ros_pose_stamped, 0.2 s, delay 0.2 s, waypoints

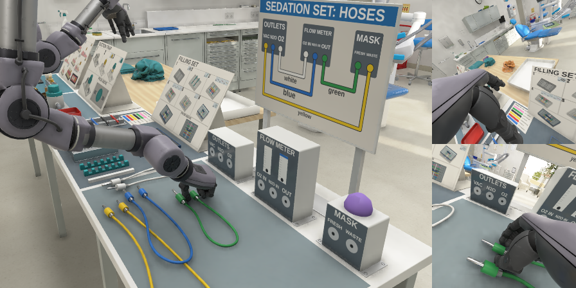R 345 -271 887, 12 28 -95, 98 -20 7, 27, tips 15 26 124, 22 68 126, 5 68 125, -11 40 66, -27 38 59. L 516 321 1238, 20 -10 -97, -66 -75 -6, 96, tips 15 12 123, 26 -105 124, 5 -106 125, -16 -106 122, -40 -102 103. Base. Camera -234 -977 1430, 62 67 -39, 73 -68 0
right_pose: {position: {x: 0.3447, y: -0.2706, z: 0.8866}, orientation: {x: -0.763, y: -0.628, z: -0.136, w: 0.070}}
right_gripper: {position: 0.0274}
right_thumb: {thumb_x: 0.0153, thumb_y: 0.0257, thumb_z: 0.1242}
right_index: {index_x: 0.0223, index_y: 0.0680, index_z: 0.1257}
right_middle: {middle_x: 0.0050, middle_y: 0.0680, middle_z: 0.1251}
right_ring: {ring_x: -0.0113, ring_y: 0.0401, ring_z: 0.0662}
right_little: {little_x: -0.0271, little_y: 0.0378, little_z: 0.0594}
left_pose: {position: {x: 0.5160, y: 0.3205, z: 1.2376}, orientation: {x: 0.927, y: -0.356, z: 0.115, w: 0.012}}
left_gripper: {position: 0.0960}
left_thumb: {thumb_x: 0.0150, thumb_y: 0.0120, thumb_z: 0.1231}
left_index: {index_x: 0.0259, index_y: -0.1054, index_z: 0.1244}
left_middle: {middle_x: 0.0050, middle_y: -0.1062, middle_z: 0.1253}
left_ring: {ring_x: -0.0161, ring_y: -0.1064, ring_z: 0.1217}
left_little: {little_x: -0.0397, little_y: -0.1020, little_z: 0.1032}
base: {forward: 0.0000, left: 0.0000, turn_left: 0.000}

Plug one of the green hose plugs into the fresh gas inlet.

right_pose: {position: {x: 0.3447, y: -0.2707, z: 0.8864}, orientation: {x: -0.763, y: -0.628, z: -0.136, w: 0.073}}
right_gripper: {position: 0.0247}
right_thumb: {thumb_x: 0.0153, thumb_y: 0.0277, thumb_z: 0.1242}
right_index: {index_x: 0.0218, index_y: 0.0640, index_z: 0.1257}
right_middle: {middle_x: 0.0050, middle_y: 0.0657, middle_z: 0.1252}
right_ring: {ring_x: -0.0112, ring_y: 0.0404, ring_z: 0.0657}
right_little: {little_x: -0.0268, little_y: 0.0379, little_z: 0.0593}
left_pose: {position: {x: 0.5158, y: 0.3206, z: 1.2376}, orientation: {x: 0.927, y: -0.356, z: 0.115, w: 0.012}}
base: {forward: 0.0002, left: -0.0005, turn_left: 0.001}
